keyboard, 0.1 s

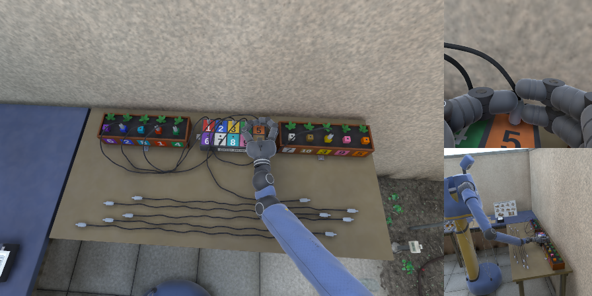R 142 846 499, 2 7 100, 99 -14 -1, 0, tips 0 -12 158, 15 7 158, -15 14 160. Base. Camera 927, -1 91 41, 100 1 0

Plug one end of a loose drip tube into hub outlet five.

> f1
